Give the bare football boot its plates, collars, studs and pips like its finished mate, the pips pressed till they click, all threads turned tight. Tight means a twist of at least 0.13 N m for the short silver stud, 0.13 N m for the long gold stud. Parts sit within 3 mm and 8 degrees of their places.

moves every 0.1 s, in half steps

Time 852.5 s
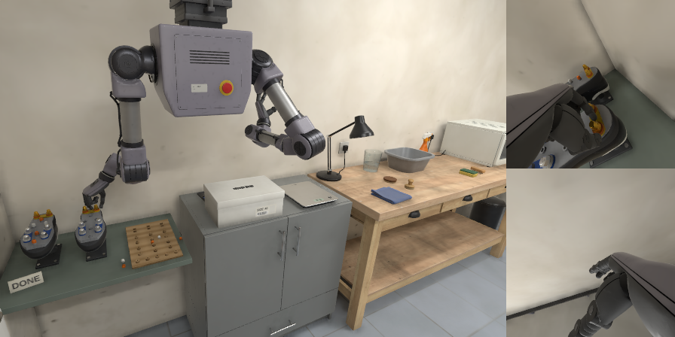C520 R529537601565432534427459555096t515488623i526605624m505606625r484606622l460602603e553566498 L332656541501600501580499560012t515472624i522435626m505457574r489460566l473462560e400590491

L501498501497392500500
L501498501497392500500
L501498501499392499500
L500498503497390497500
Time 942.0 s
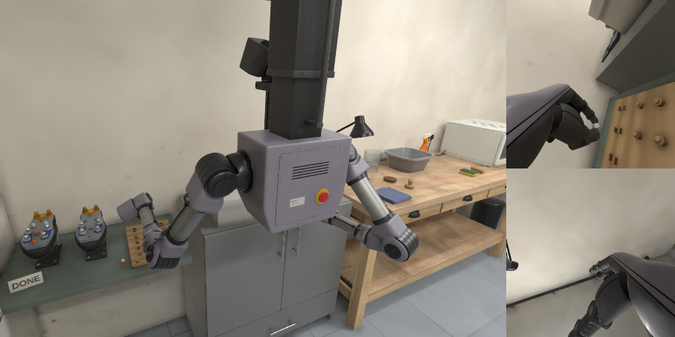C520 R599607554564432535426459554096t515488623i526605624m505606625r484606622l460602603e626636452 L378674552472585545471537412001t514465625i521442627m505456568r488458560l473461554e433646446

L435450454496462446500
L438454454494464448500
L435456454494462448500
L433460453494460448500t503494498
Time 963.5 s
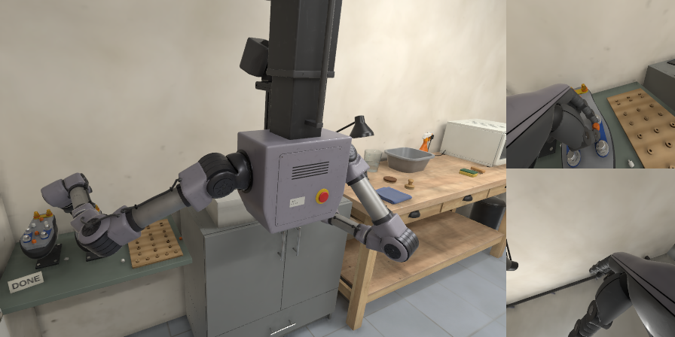C520 R599607554564432535427459554096t515488623i526605624m505606625r484606622l460602603e626636451 L347651505537590521555496417002t515466624i521442626m505456566r488458559l472461553e403613420

L462516486491460481500
L475516491493472487500
L485514493496482493500
L490510498499490496500
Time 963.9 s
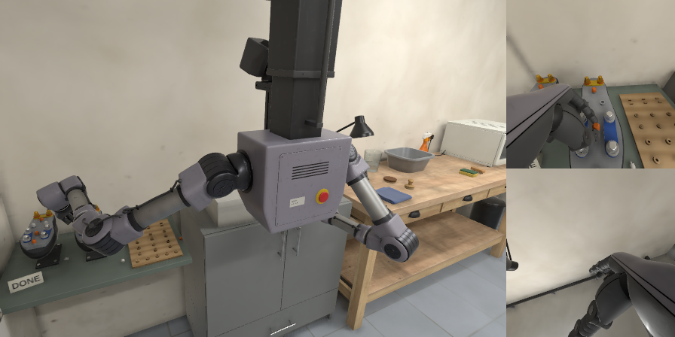C520 R599607554564432535427459554096t515488623i526605624m505606625r484606622l460602603e626636451 L342654503541588525569487429002t515466624i521442626m505456566r488458559l472461553e404615423

hold
L500502500
L499500499499500501500
L499500499
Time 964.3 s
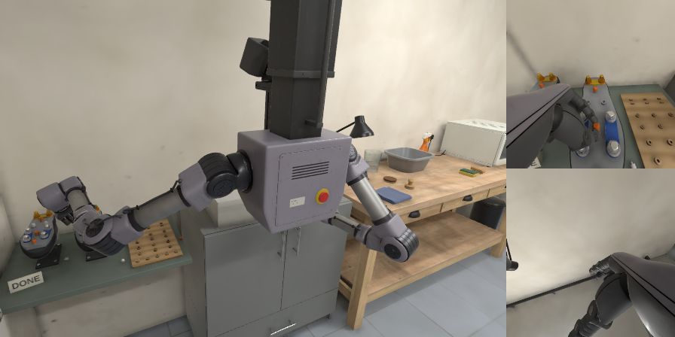C520 R599607554564432535427459554096t515488623i526605624m505606625r484606622l460602603e626636451 L342654503541588524570487430002t515466624i521442626m505456566r488458559l472461553e404615424

hold
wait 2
L501506501500500503500
L503512503498500504500
L504514502
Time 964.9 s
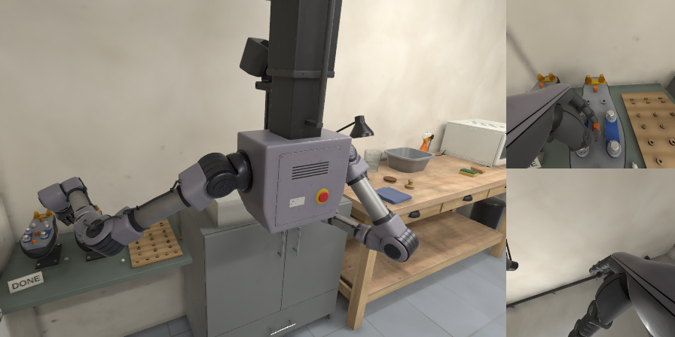C520 R599607554564432535427459554096t515488623i526605624m505606625r484606622l460602603e626636451 L342656503540589524570488430002t515466624i521442626m505456566r488458559l472461553e404616424

L501510501
L500506500
L500506500
L500508500
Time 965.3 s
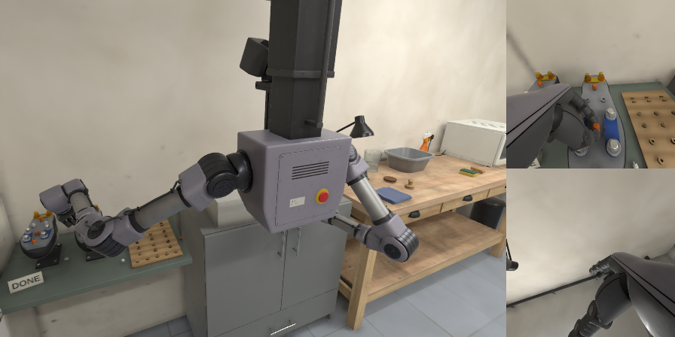C520 R599607554564432535427459554096t515488623i526605624m505606625r484606622l460602603e626636451 L343657503539589524570488430002t515466624i521442626m505456566r488458559l472461553e405617424

L500508500
hold
hold
hold
hold
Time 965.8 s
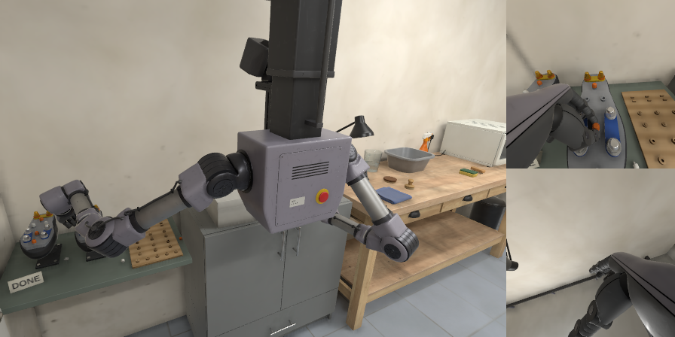C520 R599607554564432535427459554096t515488623i526605624m505606625r484606622l460602603e626636451 L342658503539589524570488430002t515466624i521443626m505456566r488458559l472461553e405617424

hold
Lt501497499i500503499
Lt499500500i500501500
Lt500501500i500499500
hold
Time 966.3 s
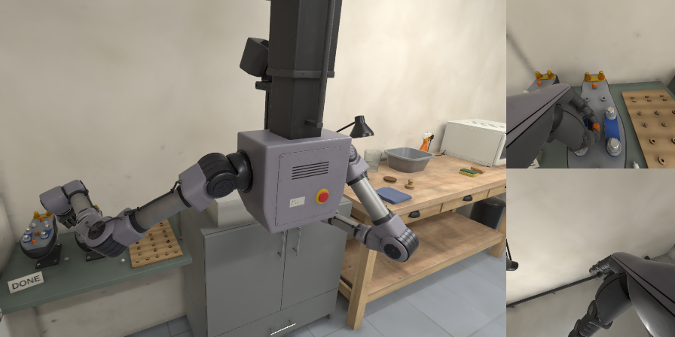C520 R599607554564432535427459554096t515488623i526605624m505606625r484606622l460602603e626636451 L342658503539589524570488430004t514468624i521442626m505456566r488458559l472461553e405617424

Lt500501500i500499500
Lt500501500i500498500
Lt500505500i500495500
Li501495500m500501504r500501503l500501503
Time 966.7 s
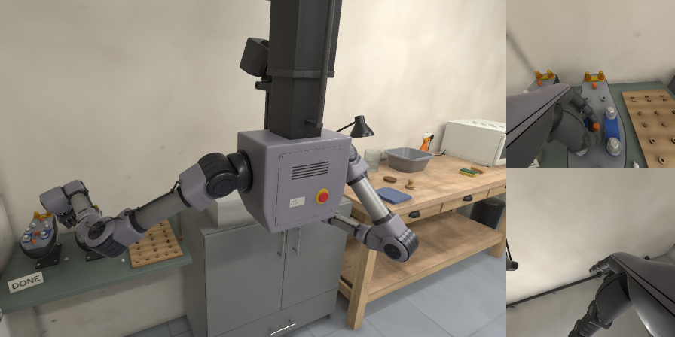C520 R599607554564432535427459554096t515488623i526605624m505606625r484606622l460602603e626636451 L343658503539589524570488430009t514471624i522438626m505456566r488458559l472461553e405617424

Lt500502500m500500505r500501505l500501504
Lm500500506r500501505l500501504
Lt501499500m500500504r500501504l500501503
L500498500m500501503
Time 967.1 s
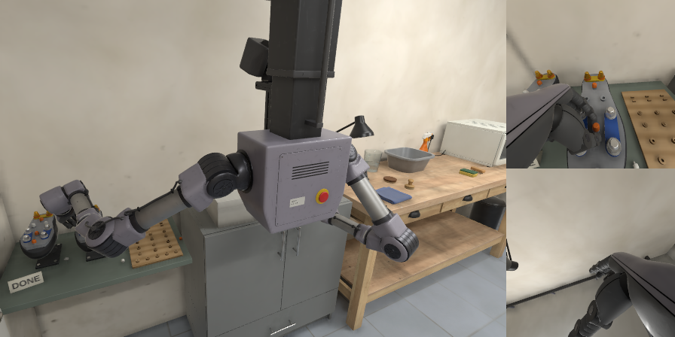C520 R599607554564432535427459554096t515488623i526605624m505606625r484606622l460602603e626636451 L343658503539589524570488430011t515471624i522436626m505456573r489460565l473462558e405617424

L499494499
L499488499m500500501l500500501
L503478500501506504500
L514462503504518510500
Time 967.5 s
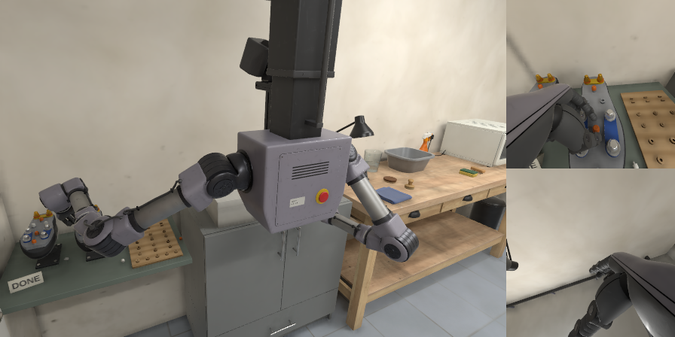C520 R599607554564432535427459554096t515488623i526605624m505606625r484606622l460602603e626636451 L343655503538589523568490427010t515471624i522436626m505457574r489460566l473462560e404616423

L534460507507534516500
L553466513511550520500
L570484516514556523500
L582498516518560525500
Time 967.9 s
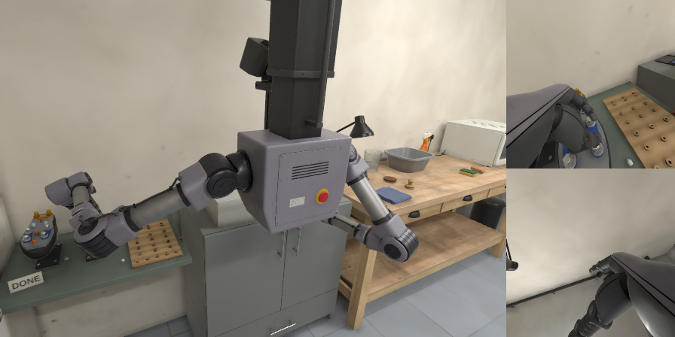C520 R599607554564432535427459554096t515488623i526605624m505606625r484606622l460602603e626636451 L355649506531593518538505408010t515471624i522436626m505457574r489460566l473462560e403611416

L590512514521560525500
L592522512523558522500
L599530511528556523500
L603536510532554525500
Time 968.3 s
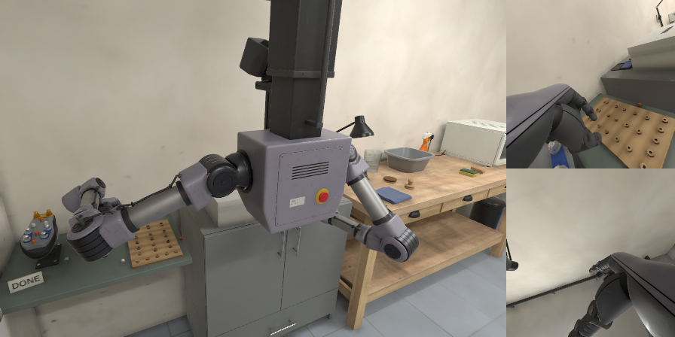C520 R599607554564432535427459554096t515488623i526605624m505606625r484606622l460602603e626636451 L375654509522595524494526404010t515471624i522436626m505457574r489460566l473462560e404607407

L606542504533550526500
L600544501536542526500
L592546495537536531500
L578546492536526532500
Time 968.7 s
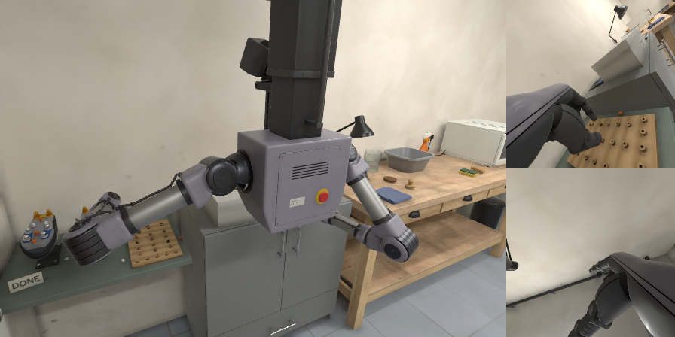C520 R599607554564432535427459554096t515488623i526605624m505606625r484606622l460602603e626636451 L395663509511590543460543419010t515471624i522436626m505457574r489460566l473462560e406604400

L555546489533518535500
L534548487531510542500
L502546484526502547500
L468548484521496554500
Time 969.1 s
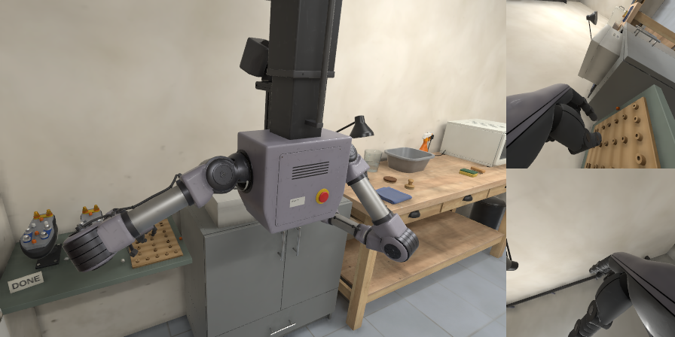C520 R599607554564432535427459554096t515488623i526605624m505606625r484606622l460602603e626636451 L398673507486578561442543431010t515471624i522436626m505457574r489460566l473462560e409605395

L435546484515492557500
L411538485510488557500
L407528486504488548500
L424518489502490534500
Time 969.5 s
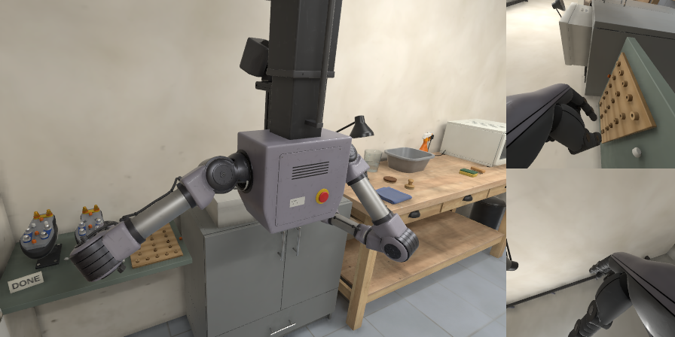C520 R599607554564432535427459554096t515488623i526605624m505606625r484606622l460602603e626636451 L379680504454563563434524429010t515471624i522436626m505457574r489460566l473462560e413611394

L446508493501492521500
L466504496498494513500
L480502497498496507500
hold
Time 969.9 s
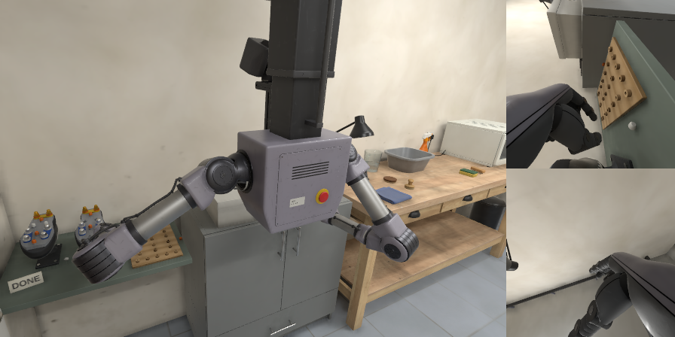C520 R599607554564432535427459554096t515488623i526605624m505606625r484606622l460602603e626636451 L373681503447559561435518426010t515471624i522436626m505457574r489460566l473462560e413613395

L497500500
hold
hold
hold
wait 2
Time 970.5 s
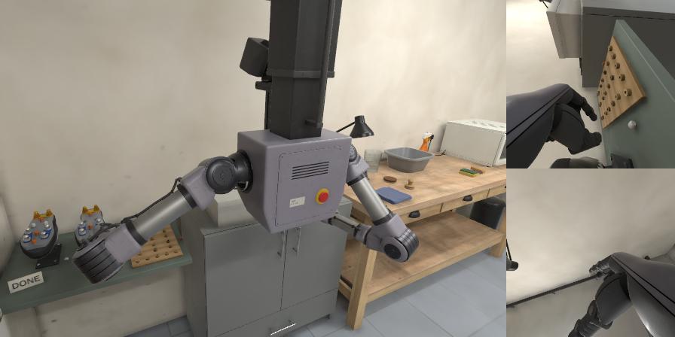C520 R599607554564432535427459554096t515488623i526605624m505606625r484606622l460602603e626636451 L372681503447559561435518426010t515471624i522436626m505457574r489460566l473462560e413613395

L500522500501502501500
L499544501
L498556504500502500500
L497554506500502500500
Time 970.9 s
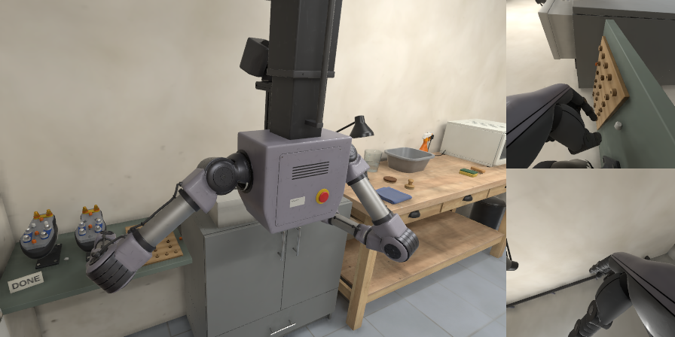C520 R600607554564432535427459554096t515488623i526605624m505606625r484606622l460602603e626636451 L372690504448558562434518427010t515471624i522436626m505457574r489460566l473462560e418622398

L496550507
L496548507500502500500
L497536506
L497522503
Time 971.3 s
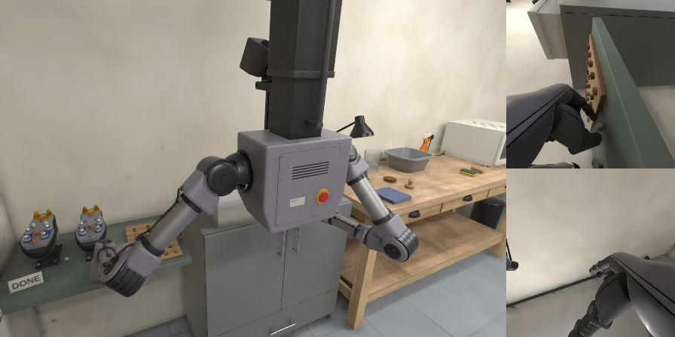C520 R600607554564432535427459554096t515488623i526605624m505606625r484606622l460602603e626636451 L371698505448558563433519428010t515471624i522436626m505457574r489460566l473462560e423632404

L496512501
L497508500
L499504501
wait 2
L500502500t500497500i499505500
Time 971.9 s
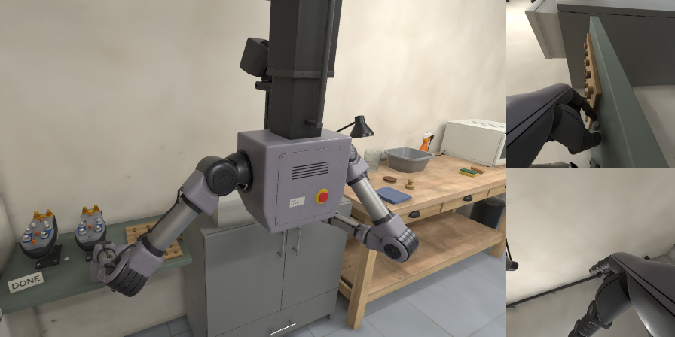C520 R599607554564432535427459554096t515488623i526605624m505606625r484606622l460602603e626636451 L371700505448558563433518428010t515471624i522436626m505457574r489460566l473462560e423633406

Lt500495500i499507500
Li499507499
L500502500t500495500i499508499
Lt500496500i499508499
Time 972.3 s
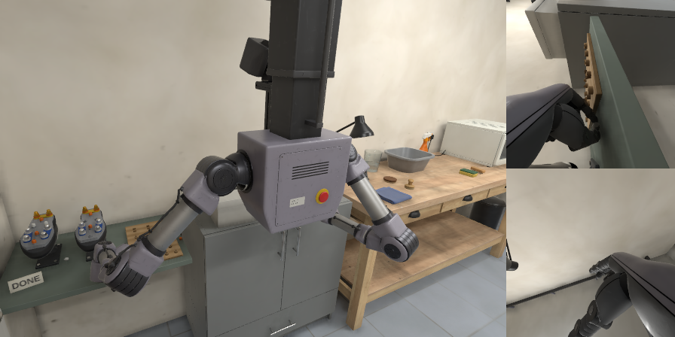C520 R599607554564432535427459554096t515488623i526605624m505606625r484606622l460602603e626636451 L371700506448558563433519428003t515467624i522441626m505457574r489460566l473462560e423633406

Lt501498499i500505498
Lt501495498i499507497m500500497r500500498l500500498
Lr500500497
Lt501493498i499509497m500500497r500500497l500500497
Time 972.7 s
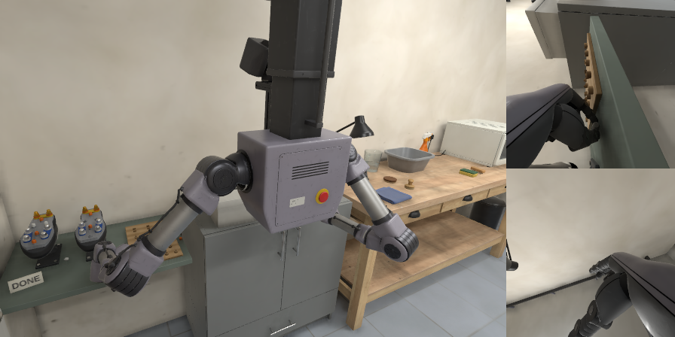C520 R599607554564432535427459554096t515488623i526605624m505606625r484606622l460602603e626636451 L371700506448558563433519428002t514466624i521442626m505456572r489460564l473462558e423633406

Lm500500497r500500497
Lm500500497r500500497l500500498
L500500497
L502496496m500500497r500499498l500499498
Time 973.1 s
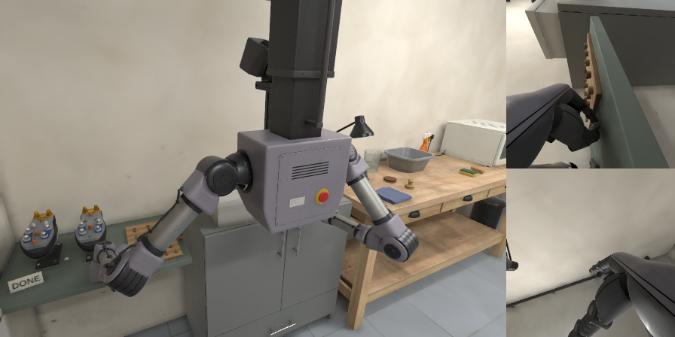C520 R599607554564432535427459554096t515488623i526605624m505606625r484606622l460602603e626636451 L371700506448558563433519428001t514466624i521443626m505456569r489460560l473462556e423633406

L502490496t502494499i499507498
L506482497t502495499m500500499
L518468505502502493500m500500501r500500501
L534456512503504483500
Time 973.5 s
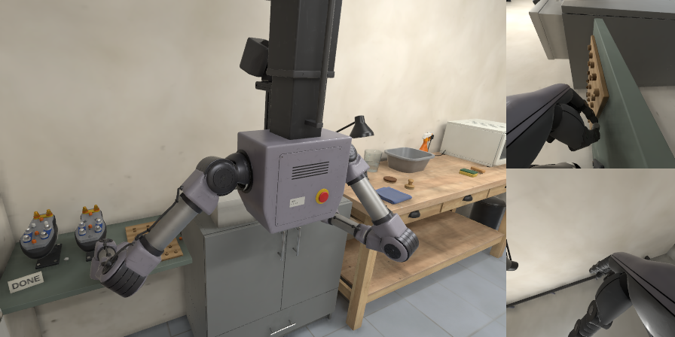C520 R599607554564432535427459554096t515488623i526605624m505606625r484606622l460602603e626636451 L373696505450559563433520428002t514466624i521443626m505456567r488459559l473462554e422630403

L550436521505506473500
L564422530504508463500
L567416533500510456500
L561414536496510449500
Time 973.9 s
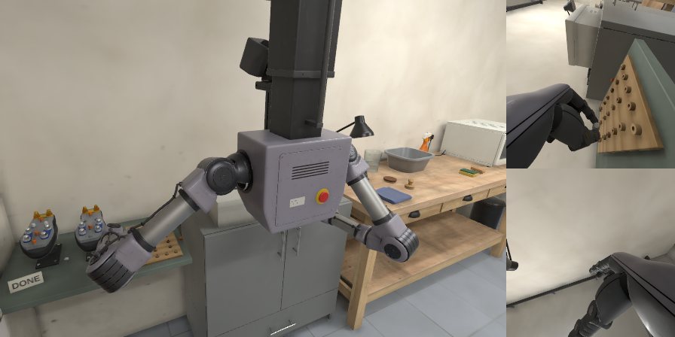C520 R599607554564432535427459554096t515488623i526605624m505606625r484606622l460602603e626636452 L386681511469568566437538432002t514466624i521443626m505456568r488459560l473461554e417621398

L537418534490506449500
L509422533486500450500
L474428530481492454500i499506498
L443432527477486458500
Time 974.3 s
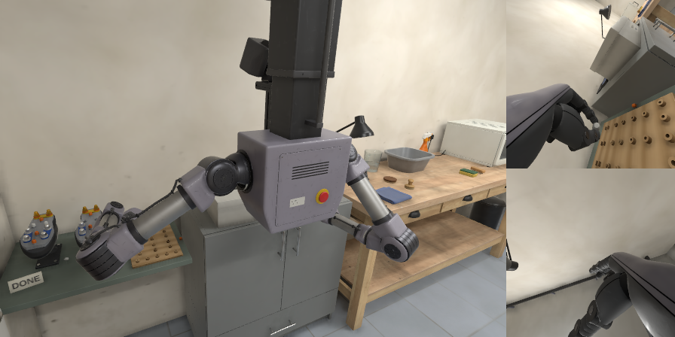C520 R599607554564432535427459554096t515488623i526605624m505606625r484606622l460602603e626636451 L390665517496581559453550427002t514466624i521443626m505456568r488459560l473461554e411615402

L417440520476478463500l500500501
L401446514475470465500
L392452508475462465500
L390456503478456465500
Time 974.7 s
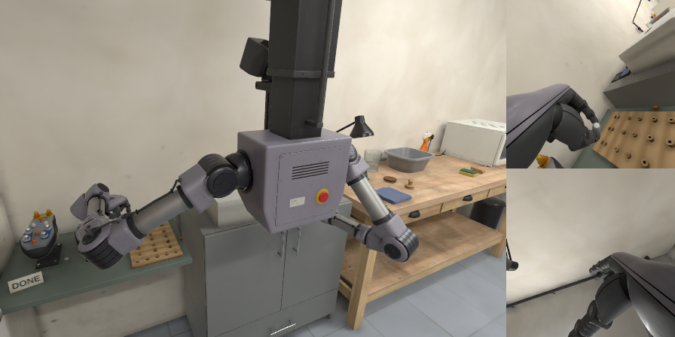C520 R599607554564432535427459554096t515488623i526605624m505606625r484606622l460602603e626636451 L370653520509590544483544412002t514466624i521443626m505456568r488459560l473461555e407616413

L390462497480454464500
L396470492480452464500
L400476490481450463500t501494499
L410486489484450463500t501493499i499507498l500500499
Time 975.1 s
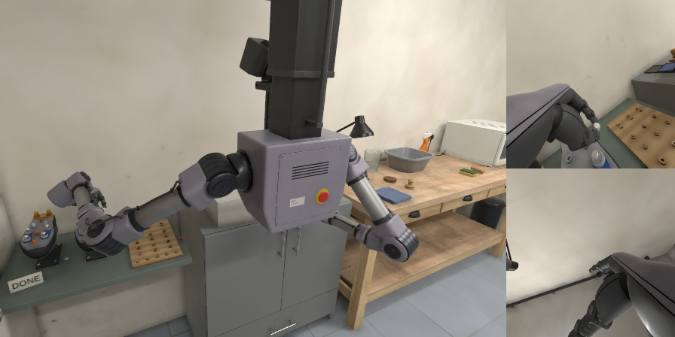C520 R599607554564432535427459554096t515488623i526605624m505606625r484606622l460602603e626636451 L348646518521591535525530408002t514466625i521443626m505456568r488459560l473461555e404616426

L424496489485452461500t502492498m500500499r500500499
L435506490486452459500
L446518493486452459500t502493498i499508497
L455528496487454457500
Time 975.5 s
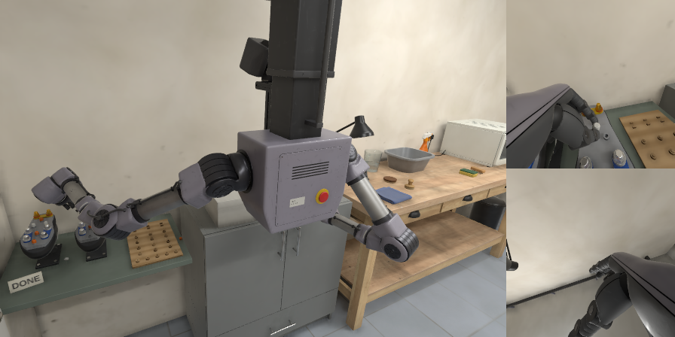C520 R599607554564432535427459554096t515488623i526605624m505606625r484606622l460602603e626636451 L336646516534587535557511418001t514465625i521442626m505456567r488459559l473461554e402614440

L469536499490462466500
L482538501494472476500
L492534500495482486500
L496526501496488490500t502494498i500506498
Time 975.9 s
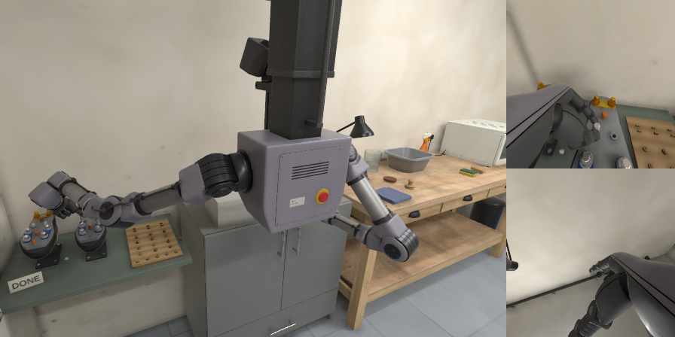C520 R599607554564432535427459554096t515488623i526605624m505606625r484606622l460602603e626636451 L330653516545580540576489436001t514466625i521443626m505456567r488459559l473461554e402611449

Lm500500501
L497504500r500500501
hold
hold
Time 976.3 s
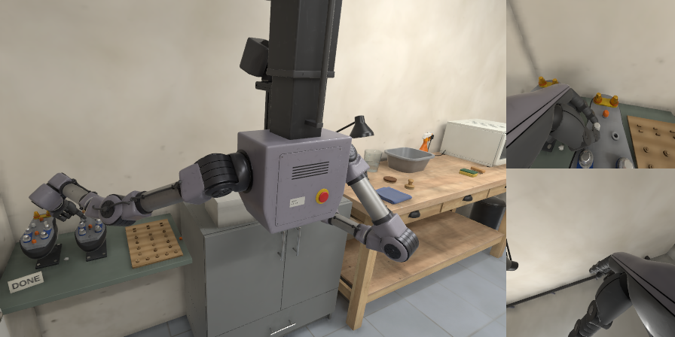C520 R599607554564432535427459554096t515488623i526605624m505606625r484606622l460602603e626636451 L330655516546579541577487438002t515466624i521443626m505456568r488459560l473462554e402611451

hold
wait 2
L500508500499500501500
L501514501
L501514501499500501500
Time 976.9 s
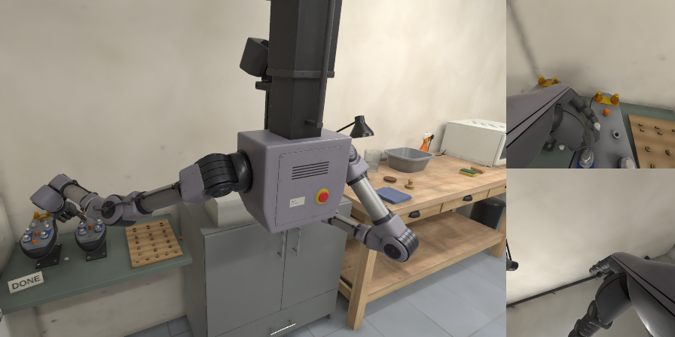C520 R599607554564432535427459554096t515488623i526605624m505606625r484606622l460602603e626636451 L330657516545580540578487438002t515466624i521443626m505456568r488459560l473462554e402612451

L499510501
L499508501
L500506500
L501508499
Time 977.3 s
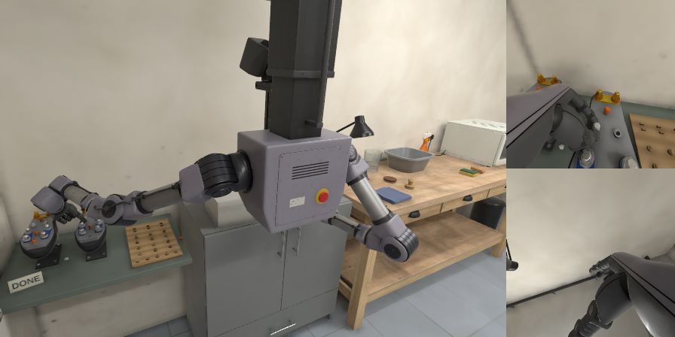C520 R599607554564432535427459554096t515488623i526605624m505606625r484606622l460602603e626636451 L330658516545580540578487438002t515466624i521443626m505456568r488459560l473462554e402611452

L500506500
hold
hold
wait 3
Lt501497499i500503499
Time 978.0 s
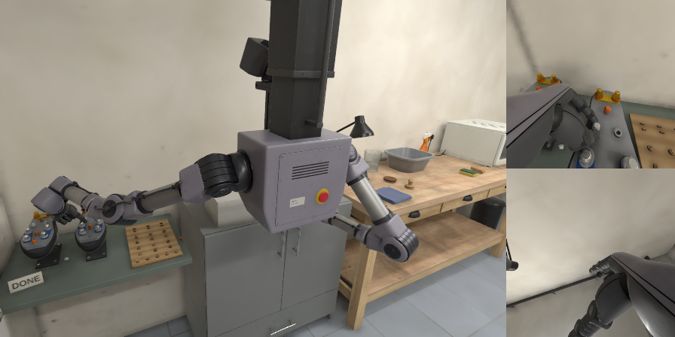C520 R599607554564432535427459554096t515488623i526605624m505606625r484606622l460602603e626636451 L330659517545580540578487438002t515466624i521443626m505456568r488459560l473462554e402611452

Lt501500500i500501500
Lt500501500i500499500
hold
Lt500501500i500499500
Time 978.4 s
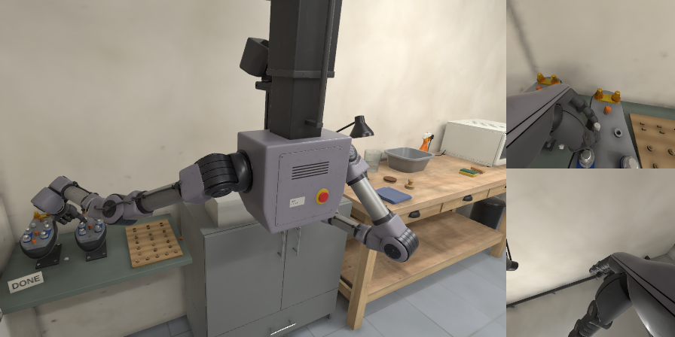C520 R599607554564432535427459554096t515488623i526605624m505606625r484606622l460602603e626636451 L330659517545580540578487438004t515468624i521441626m505456568r488459560l473462554e402611452

Lt500501500i500499500
Lt500505500i500495500
Lt500505500i500494499m500500503r500501503l500501503
Lt500503500m500500505r500501504l500501504
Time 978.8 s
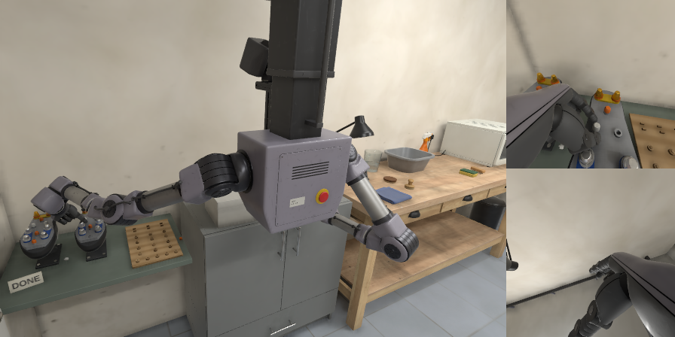C520 R599607554564432535427459554096t515488623i526605624m505606625r484606622l460602603e626636451 L330659517545580540578487438010t514471624i522437626m505456568r489459561l473462555e402611452

Lm500500505r500501504
Lt501499500r500500503l500500502
Li500501500m500500502l500500502
Li500501500
hold
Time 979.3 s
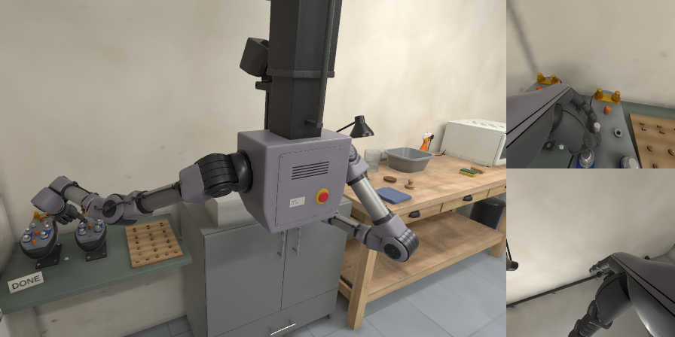C520 R599607554564432535427459554096t515488623i526605624m505606625r484606622l460602603e626636451 L330659517545580540578487438011t515471624i522436625m505457574r489460566l473462559e402611452

L499496499
L499490499
L507478502497506503500
L525468509491516508500
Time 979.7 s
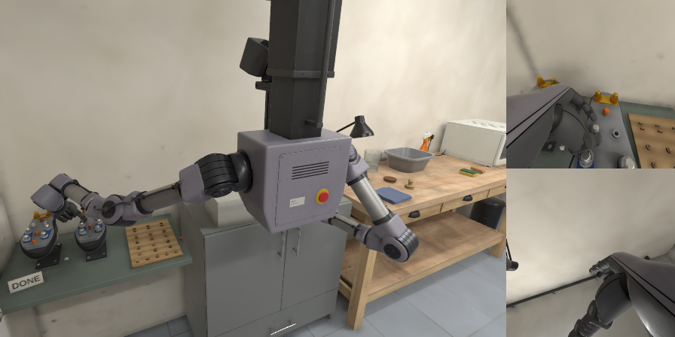C520 R599607554564432535427459554096t515488623i526605624m505606625r484606622l460602603e626636451 L331656517545582537576488436010t515471624i522436625m505457574r489460566l473462560e402612451

L553464521487528515500
L587468536484540521500
L611480544484544521500
L616492547487542521500
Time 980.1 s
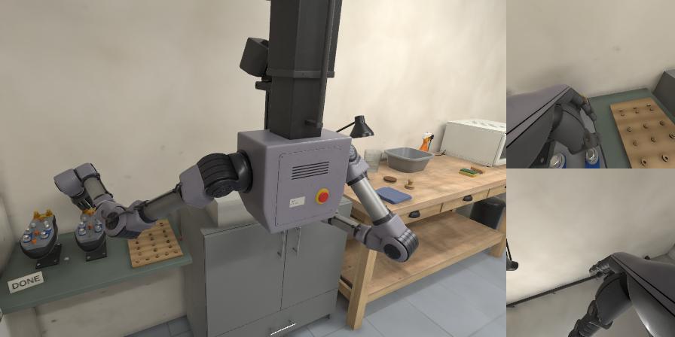C520 R599607554564432535427459554096t515488623i526605624m505606625r484606622l460602603e626636451 L349650523539591516558489419010t515471624i522436625m505457574r489460566l473462560e406620447

L616500544490540521500
L618506546491540520500
L613514544494536517500
L613520544497534517500
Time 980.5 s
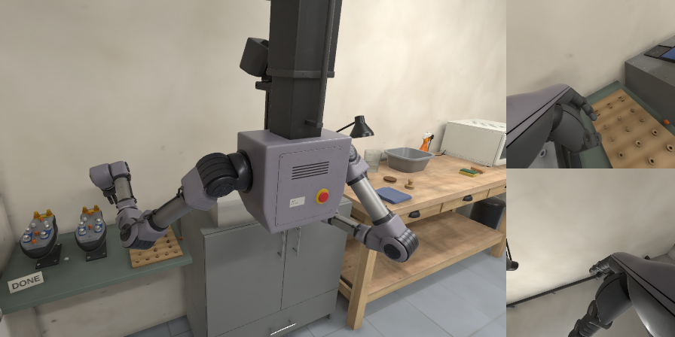C520 R599607554564432535427459554096t515488623i526605624m505606625r484606622l460602603e626636451 L373652532526596501535492407010t515471624i522436625m505457574r489460566l473462560e415631449

L615526543500532517500
L613534541500530517500
L606542540501526516500
L604550540502524514500
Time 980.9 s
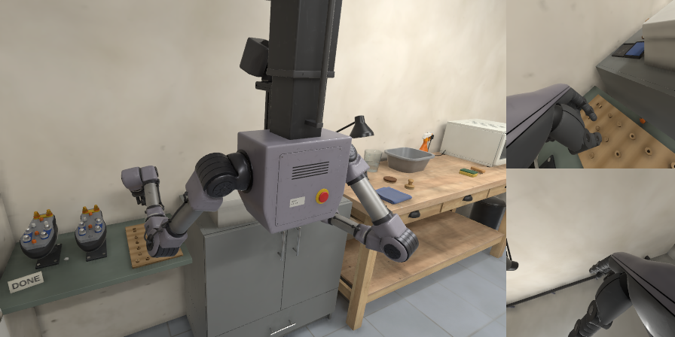C520 R599607554564432535427459554096t515488623i526605624m505606625r484606622l460602603e626636451 L394659540515599498518495402010t515471624i522436625m505457574r489460566l473462560e431643457

L601562537502522514500
L591572532504518513500
L578584528504514513500
L562596521503512511500
